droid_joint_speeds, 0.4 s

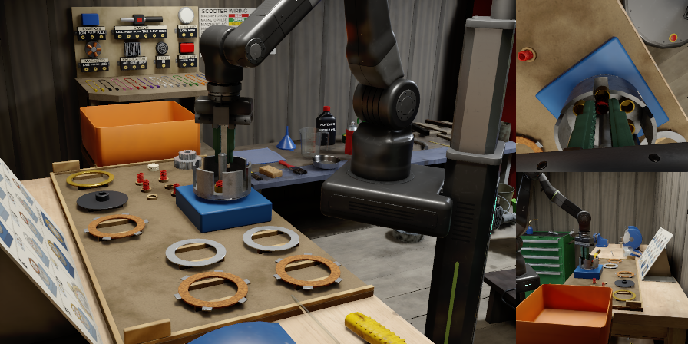R joints -65 29 97 0 54 -46, 300 360 1004, 0 0 -100, -94 -35 0, 14. Torso joints 500. Base. Camera -251 1359 1357, 41 -86 -32, -90 -43 2

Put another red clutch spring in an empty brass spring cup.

[0.00, 0.09, 0.05, 0.00, -0.14, 0.00, 0.89, 0.000, 0.000, 0.000, 0.000]
